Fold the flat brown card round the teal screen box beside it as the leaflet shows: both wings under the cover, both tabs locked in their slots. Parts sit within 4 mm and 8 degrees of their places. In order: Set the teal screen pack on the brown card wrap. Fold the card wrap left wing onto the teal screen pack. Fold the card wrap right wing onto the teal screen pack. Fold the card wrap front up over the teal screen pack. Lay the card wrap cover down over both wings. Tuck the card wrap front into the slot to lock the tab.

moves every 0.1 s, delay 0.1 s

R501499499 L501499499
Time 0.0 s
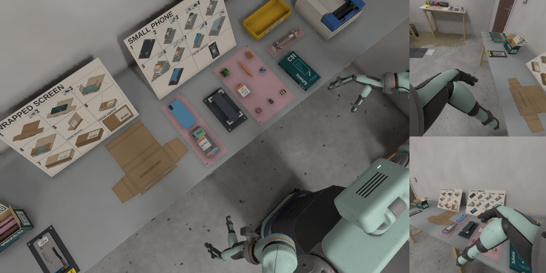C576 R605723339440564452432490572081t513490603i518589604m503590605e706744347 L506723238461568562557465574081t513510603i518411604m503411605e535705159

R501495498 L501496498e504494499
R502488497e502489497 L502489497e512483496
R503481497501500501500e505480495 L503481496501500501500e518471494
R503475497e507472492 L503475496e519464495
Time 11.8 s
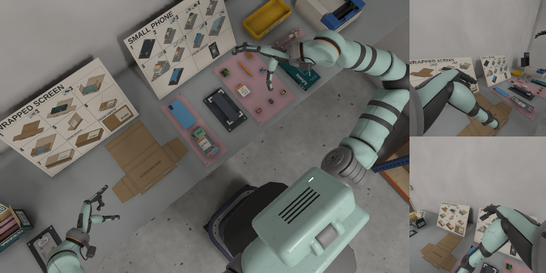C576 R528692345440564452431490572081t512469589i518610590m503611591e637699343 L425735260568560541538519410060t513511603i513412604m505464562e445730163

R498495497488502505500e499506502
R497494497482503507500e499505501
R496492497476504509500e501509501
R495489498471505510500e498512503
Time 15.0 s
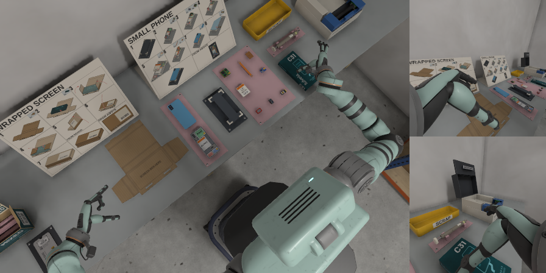C576 R599772401452571552566491574081t512469589i518610590m503611591e655756306 L425735260568560541538519410060t513511603i513412604m505464562e445730163

R512511493494509507500e501502495
R507505496497505504500e501500498
R503501498499502501500
hold
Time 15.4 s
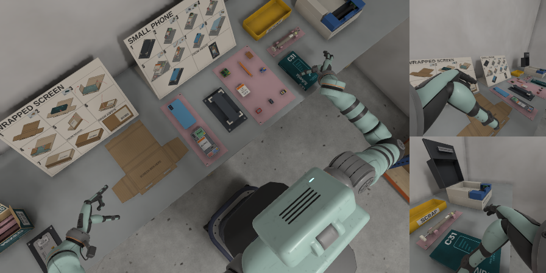C576 R604777399451570552575503566081t512469589i518610590m503611591e656756304 L425735260568560541538519410060t513511603i513412604m505464562e445730163

hold
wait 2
R500498499
R501497499
hold
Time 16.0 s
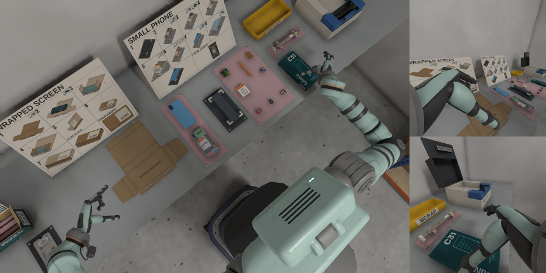C576 R604777398452571552575503566081t512469589i518610590m503611591e656756305 L425735260568561541538519410060t513511603i513412604m505464562e445730163

hold
R495511501t500501501i500497502m500498501 Lt500499501i500502501
R490523504t500504504i500493505m500495504 Lt500493501i500507500
R489529506 Lt500490499i500512494
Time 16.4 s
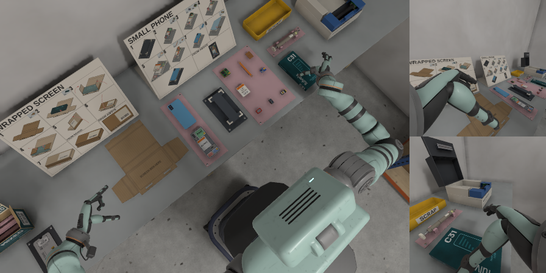C576 R602782399452571552575503566081t512470591i518608592m503609592e653759305 L425735260568561541538519410057t513509604i513415605m505464562e445730163

R490530506t500504504m500496504 Lt500488494i500512490
R492525505m500497503e489509504 Li500504494
R495517504t501502501i500499501 Li500502495
R499509502m500499500 Lt497501492
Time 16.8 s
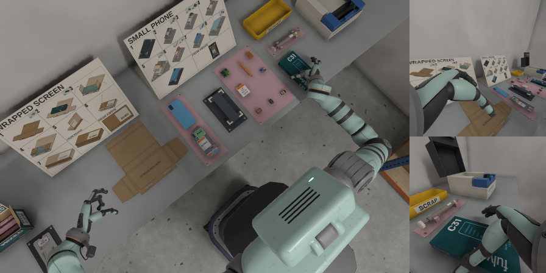C576 R598794402452571552575503566081t513474595i518604595m503604596e648764306 L425735260568561541538519410034t514492605i513426597m505464562e445730163

Rt500507504i500493504m500496502
Rt500501501i500499501m500499501 Lt499504492
Rt500507504i500494503m500496502 Lt499501499i500502500
R500499499t500498498i500503498m500502499 Lt500500498i500499500
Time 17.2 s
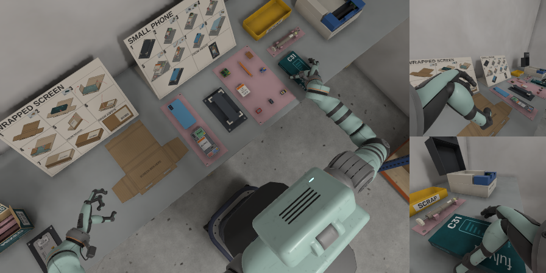C576 R598795402452571552575503566081t513478597i518600597m503602598e648764306 L425735260568560541538519410037t513495597i513428595m505464562e445730163

R500504498i500503498 Li500499500
R500508496
R500505497t500498499
hold
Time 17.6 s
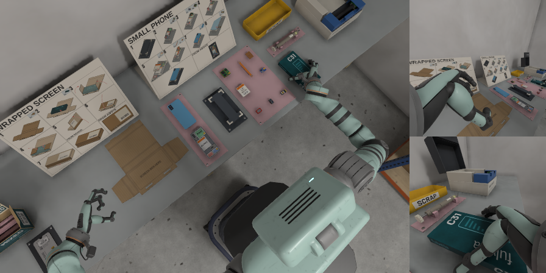C576 R597797401452571552575503566081t513476595i518603596m504604596e648765305 L425735260568560541538519410036t513494595i513427595m505464562e445730163

hold
R501495499
R501491499
R501492500
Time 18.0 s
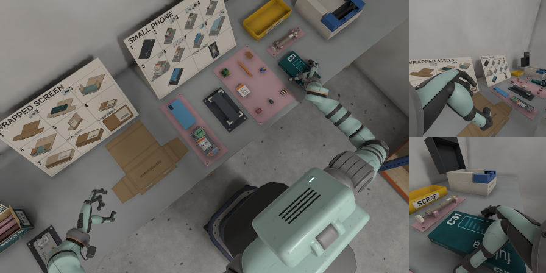C576 R597796401452571552575503566081t513476595i518603595m503604596e648765305 L425735260568560541538519410036t513494594i513427595m505464562e445730163

hold
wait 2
Rt489503502i501497503m500492506
Rt490511506m500487505
Rt490518507i501498502m499486504
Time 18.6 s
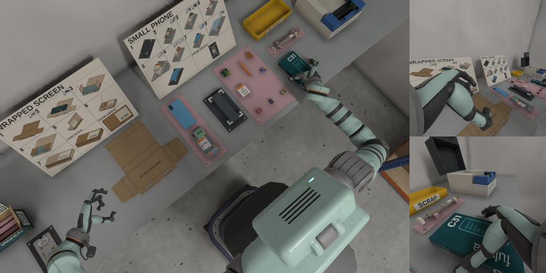C576 R597795401452571552575503566081t511476596i518603596m503603597e648765305 L425735260568560541538519410036t513494594i513427595m505464562e445730163

Rt494520506i501502500m499486504
Rt498523504m500488503
Rt499519502i501504498m500489503
Rt497518501m500487502
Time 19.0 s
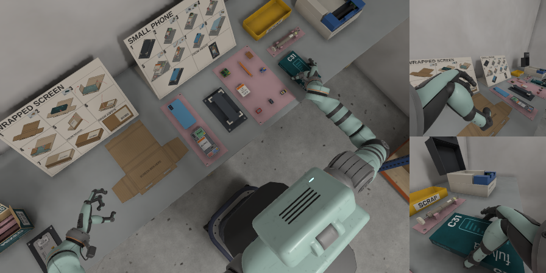C576 R597795401452571552575503566081t501494602i519603597m503589603e648765305 L425735260568560541538519410036t513494594i513427595m505464562e445730163

Rt496515500m500486502
Rt498514501
hold
Rt500513501
